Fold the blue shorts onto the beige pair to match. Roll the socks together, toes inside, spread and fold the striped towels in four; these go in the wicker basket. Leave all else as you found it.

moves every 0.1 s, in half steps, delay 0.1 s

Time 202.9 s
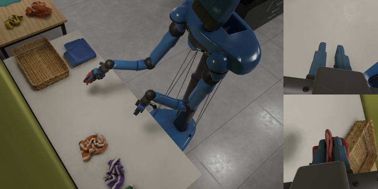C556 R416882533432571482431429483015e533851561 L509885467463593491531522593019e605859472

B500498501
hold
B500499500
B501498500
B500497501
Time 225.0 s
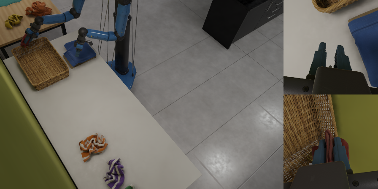C556 R268883625444571457444429457015e365852697 L380886601470593477492522597019e467860643

R500546500e500544500 L500544500e502542500
R500540500e500542500 L500542500e500540500
R502528500e500534500 L500530500e498534500
R502512502e500518500 Le498518500
hold
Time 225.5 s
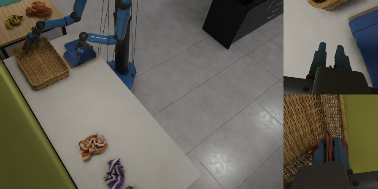C556 R268895625444571457443429457015e365863697 L380897601470593477492521597019e467871643

hold
R500500500
hold
hold
hold
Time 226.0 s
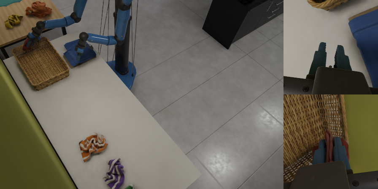C556 R268895625444571457443429457015e365863697 L380897601470593477492522597019e467872643

R500504498 L484496501502504500507
R499510496 L467490500502506498515
R497518494 L459488500502508498500
R495522493 L459490500504508499522
R494522491 L461490499504508499500
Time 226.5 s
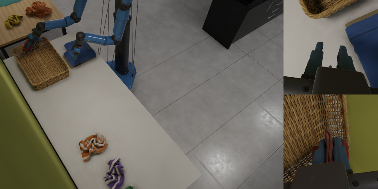C556 R268898624444571457443429457015e365863697 L373895601470593480497520598036e461871641

R496522491 L461488499502508498508
R498522490 L461488499502508498500
R496522491 L461488499504508499507
R496522491500498500500 L461488499504508499500
R496524491 L461488499502508498508
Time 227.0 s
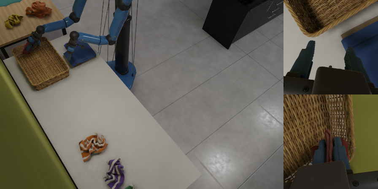C556 R266904621444571457444429457015e363862695 L362892600470594485505517598056e450867637

R496524491 L461488499502508498500
R497522493 L461488499504508499507
R497524493 L461488499504508499500
R499530494 L461488499502508500508
R502538498500500502500 L462488501502508500500
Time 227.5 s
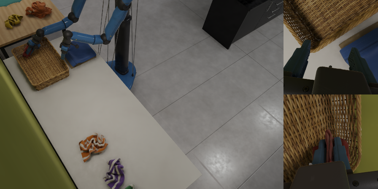C556 R265912619444571457444430457015e361860693 L351889600471595490513514598078e439863633

R504546501 L462488501504508497507
R509554504498498502500 L461488499504508497500
R509556506 L461488499502506500508
R509548506 L461488499502506500500
R507532503 L465488499502508500500
